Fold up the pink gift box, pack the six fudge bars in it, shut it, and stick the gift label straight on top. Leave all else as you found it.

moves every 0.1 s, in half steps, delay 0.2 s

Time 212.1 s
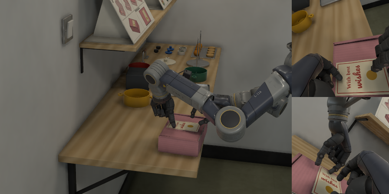C521 R551676651446584509420446525011t515528625i515565626m506543574r490540566l479539560e633681704 L529680650529594484510481402023t515480624i515426625m507457574r490460566l478461560e569653587

R482500510475494456500 Li498492501
R480506510476496458500
R478510509476498458500
R476512510474498459500
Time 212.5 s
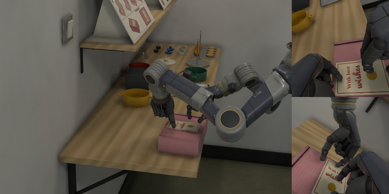C521 R549676652476597491406480527011t515528625i515565626m506543574r490540566l479539560e625676702 L529680650529594484510480402023t515480624i515426625m507457574r490460566l478461560e569653587

R482516508480498467500
R490520506489500485500
R497518503
R503512501 Li497492500
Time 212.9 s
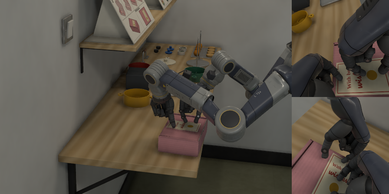C521 R545679653505596474404512526011t515528625i515565626m506543574r490540566l479539560e618671700 L528680650529594484510481402023t515480624i515427626m507457574r490460566l478461560e569653587

R512508497
R524508494
R531506491
R533504491
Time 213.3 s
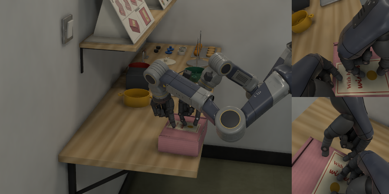C521 R545681653506596473405513527011t515528625i515565626m506543574r490540566l479539560e619672701 L529680650529594484510481402023t515480624i515426625m507457574r490460566l478461560e569653587

R533504491i499500499 L500502500
R532504493 L504490505
R526504494 L517486504498498501500
L535490496498498501500i500501500
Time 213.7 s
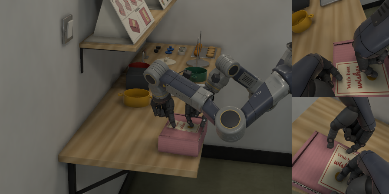C521 R552682651506596473405513527011t515528625i515565625m506543574r490540566l479539560e622674701 L529680650529594484510480402024t515480624i514426625m507457574r490460566l478461560e569653587

L542502491i502506500
Ri499501501 L530516494i502507500
L506516500
L483508505
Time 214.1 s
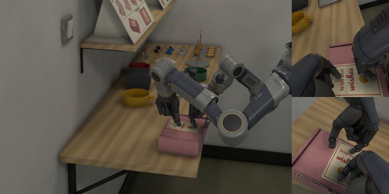C521 R555682650506596473405513527011t515528625i515565625m506543574r490540566l479539560e624675701 L535680649529594483511479403025t515480624i514423626m507457574r490460566l478461560e573657585

L468506507i500501500e480480510
L463504509e477476512
R501494502i500501500 L473496507i499496500
R503480503 L486480504i498494500
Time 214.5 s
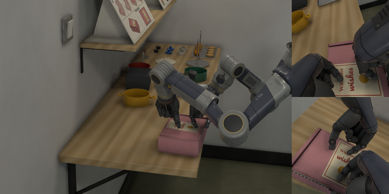C521 R555682650506596473404513526011t515528625i515565626m506543574r490540566l479539560e624675701 L532681650529594483511480403022t515480624i516430625m507457574r490460566l478461560e571655586

R506476515 L517476510
R514488538i500499500 L559490527i500499500
R516506543 L564510530i500501500
R510522524 L535522516
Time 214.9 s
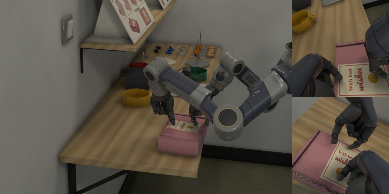C521 R555679651506596473405514527012t515528625i515566626m506543574r490540566l479539560e623674700 L529678651530594483511479403024t515480624i515426625m507457574r490460566l478461560e568652588

R502514506 L508514503i500501500
R500488500 L500488500
R484474504 L484478504
R459486511 L458486513
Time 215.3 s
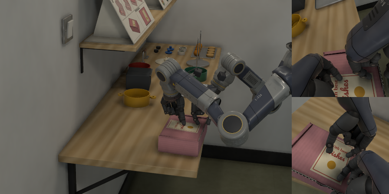C521 R557682657506596473405514526011t515528625i515565626m506543574r490540566l479539560e626677703 L538681655529594483511479403023t515480624i515427625m507457574r490460566l478461560e572657588

R454506515 L456504514
R476524510 L478522509
R497514503 L497514503
R506484500 L504484500e494488496
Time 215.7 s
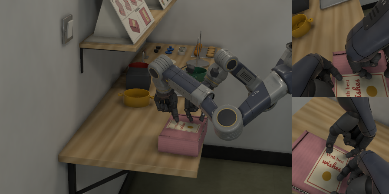C521 R550679658507596473405514527011t515528625i515565626m506543574r490540566l479539560e622674703 L531679657530594483511479403023t515480624i515427625m507457574r490460566l478461560e567653591

R497474471i500501500 L497478471
R481486423 L481488423
R479510418 L479508418
R490524456 L490522456
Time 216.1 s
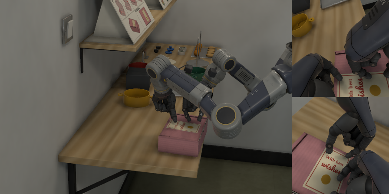C521 R548678656506596473405514526011t515528625i515565626m506543574r490540566l479539560e620673702 L530678655529594483511479403023t515480624i515427625m507457574r490460566l478461560e567651590

R500514494 L501514491
R505486507 L504484505
R519476499 L520478500
R545488488 L546490490
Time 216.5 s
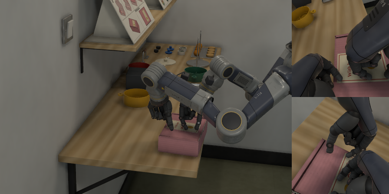C521 R545681645507596473405514527011t515528625i515565625m506543574r490540566l479539560e618670697 L526680644529594484511480403023t515480624i515427625m507457574r490460566l478461560e570652585

R550510485 L550510485e529524477
R529524492 L527522493
R507514501 L507514501
R500486504 L501488502
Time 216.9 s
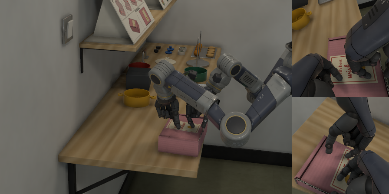C521 R552680644506596473405514527011t515528625i515565625m506543574r490540566l479539560e620672697 L533679642529594483511479403023t515480624i515427625m507457574r490460566l478461560e574655582

R499474503 L501476502
R502484499 L503482501
hold
hold
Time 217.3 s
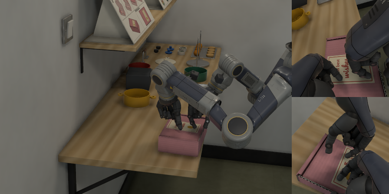C521 R553679644506596473405514527011t515528625i515565625m506543574r490540566l479539560e620672696 L534678642529594483511479403023t515480624i515427625m507457574r490460566l478461560e574655581

R503498501
hold
hold
R504496500
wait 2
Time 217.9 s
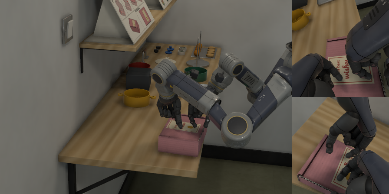C521 R553678643506596473405514527011t515528625i515565625m506543574r490540566l479539560e620672696 L534678642529594483511479403023t515480624i515427625m507457574r490460566l478461560e573655581

hold
R520488500508500510500 L503478497t500509500i500491500
R539480501517500519500 L502458490501498502500t500516500i500484500e490474482
R553488502524500527500e520516511 L502454469503494507500e503470460
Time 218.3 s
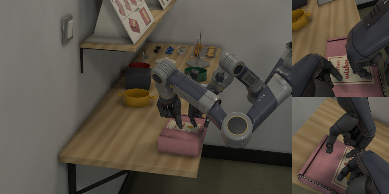C521 R553678643505596474405513527011t515528625i515565625m506543574r490540566l479539560e620671696 L534677642530594483511479403024t515480624i515427625m507457574r490460566l478461560e573655581

R559504501528500532500 L502460443506492510500e523482447
R557522502529502533500 L500468422511488515500e541488433
R549538503526502532500 L498474412512484519500e557498433
R531556507523504529500 L498476408512484519500e562510446
